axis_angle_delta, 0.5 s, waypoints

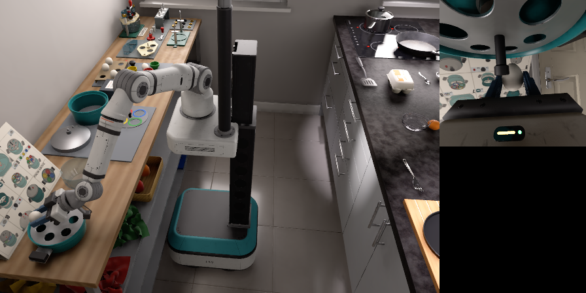R 523 635 112, 86 24 -45, -27 96 -1, 42. Base. Camera -191 1341 1106, 9 -75 -66, -99 -11 -1

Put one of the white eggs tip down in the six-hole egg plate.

position: 0.4 0.0 -2.4; rotation: 0.26 -0.33 0.91 0.2; gripper: 3.9
base: 0.0 0.0 0.0
